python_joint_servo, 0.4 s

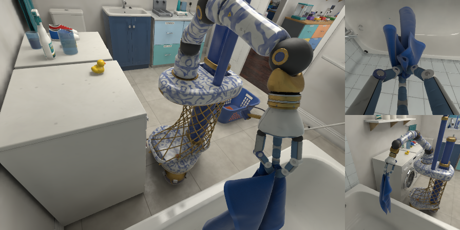R joints -61 46 30 59 -28 51 -61, 237 682 1056, 12 47 -87, -88 47 13, 5, tips 0 -6 146, 7 9 146, -11 6 147. Torso joints 532. Camera 587 747 1388, -41 -63 -66, -88 45 12
arm.servo_j([-1.063, 0.808, 0.519, 1.030, -0.494, 0.891, -1.059])
arm.gripper.move(0.005)
arm.move_thumb(0.000, -0.006, 0.146)
arm.move_index(0.007, 0.009, 0.146)
arm.move_middle(-0.011, 0.006, 0.147)
torso.move(0.532)

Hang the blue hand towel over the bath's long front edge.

arm.servo_j([-1.078, 0.846, 0.502, 1.032, -0.511, 0.844, -1.044])
arm.gripper.move(0.041)
arm.move_thumb(0.000, 0.025, 0.123)
arm.move_index(-0.025, -0.015, 0.113)
arm.move_middle(0.027, -0.015, 0.112)
